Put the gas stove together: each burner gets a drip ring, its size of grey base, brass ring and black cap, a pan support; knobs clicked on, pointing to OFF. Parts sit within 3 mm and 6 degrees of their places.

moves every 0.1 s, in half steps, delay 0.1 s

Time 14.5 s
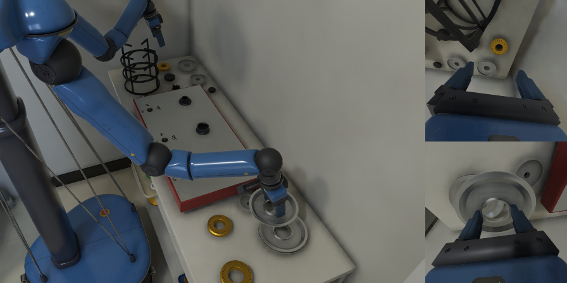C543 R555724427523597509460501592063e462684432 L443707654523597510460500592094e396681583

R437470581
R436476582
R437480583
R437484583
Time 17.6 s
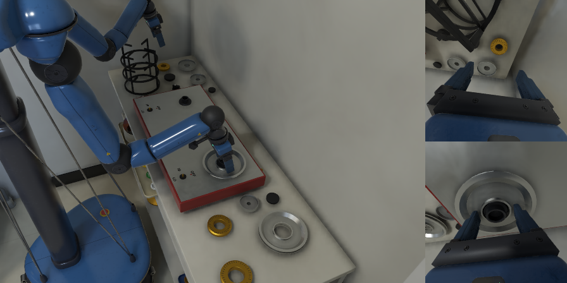C543 R520729472523597510460500592075e435696443 L443707654523597510460500592094e396681583

hold
R502486499 L512504492
R505462496 L534510481
R517454480500500500504 L560518469
R535466454 L578526459
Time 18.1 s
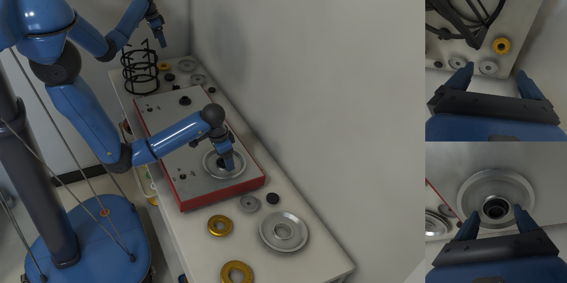C543 R521723471523597510460500592075e438695444 L449709651523597510460500592094e398682581

R552482431 L589530453
R564494418 L591532453
R569502414 L590536454
R567508413 L587540454
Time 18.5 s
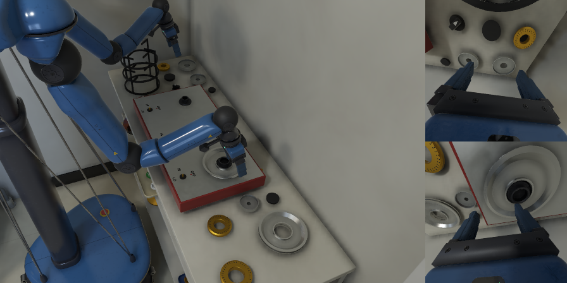C543 R533720455522597510460500592079e448692440 L468716641522597510460500592094e406681576

R566514414 L586544455
R566516414 L582548458
R566516414 L569552464
R567518416 L550554472
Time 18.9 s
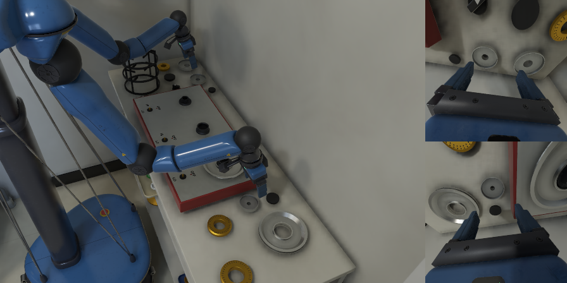C543 R546723439522597510460499592079e457688435 L485725633522597510460500592094e413679574

R567518416 L529544485
R566518414 L510528494
R556524428 L502512499
R539538450
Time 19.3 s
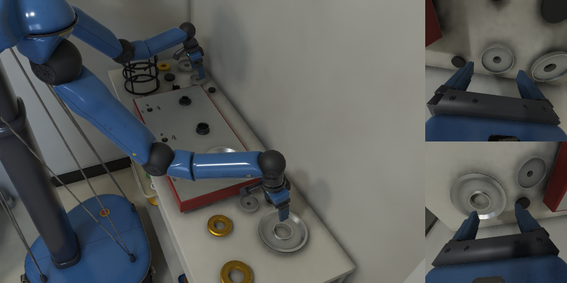C543 R561727419522597510460499592079e470678427 L492735628522597510460500592094e417677573

R522538473
R508526491
R502512499
hold
